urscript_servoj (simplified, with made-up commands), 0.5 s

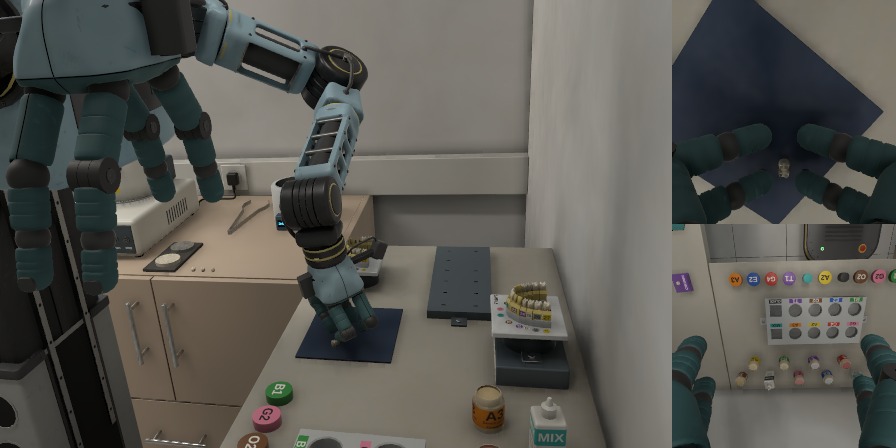R joints 20 107 -2 124 -66 96 122, 341 -360 374, 0 0 -100, 0 100 0, 112, tips 19 -66 131, 19 66 131, -19 66 131, -19 -66 131. L joints 63 30 -108 110 -133 77 40, 347 94 15, 14 11 -98, 62 -79 0, 15, tips 19 16 109, 19 -16 109, -19 -16 109, -19 16 109. Torso joints 831. Base. Camera 541 -655 489, -24 90 -36, 97 23 -8
right: servoj([0.3425, 1.8656, -0.0283, 2.1687, -1.1545, 1.6719, 2.1361])
right: rq_move(0)
right: set_thumb([0.019, -0.066, 0.131])
right: set_index([0.019, 0.066, 0.131])
right: set_middle([-0.019, 0.066, 0.131])
right: set_ring([-0.019, -0.066, 0.131])
left: servoj([1.1046, 0.5297, -1.8909, 1.9169, -2.3161, 1.3404, 0.6996])
left: rq_move(220)
left: set_thumb([0.019, 0.016, 0.109])
left: set_index([0.019, -0.016, 0.109])
left: set_middle([-0.019, -0.016, 0.109])
left: set_ring([-0.019, 0.016, 0.109])
set_torso([0.831])
set_base([0.000, 0.000, 0.0000])

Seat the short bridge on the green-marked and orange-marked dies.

left: servoj([1.0790, 0.5202, -1.8997, 1.8765, -2.3378, 1.3067, 0.7014])
left: set_thumb([0.019, 0.015, 0.109])
left: set_index([0.019, -0.015, 0.109])
left: set_middle([-0.019, -0.015, 0.109])
set_base([0.000, 0.000, 0.0002])
